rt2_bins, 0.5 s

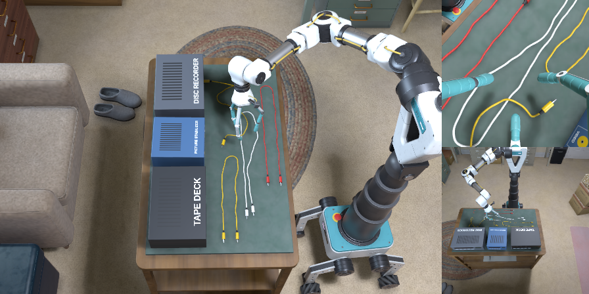R 532 -273 78, -5 35 -93, 100 5 -4, 76, tips 0 -44 199, 39 22 199, -39 22 199. Base. Camera 778 775 1785, -7 -50 -86, -99 11 2

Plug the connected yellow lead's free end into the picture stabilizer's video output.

0 138 125 125 127 120 129 211 128 144 107 113 120 106 142 120 106 128 128 128
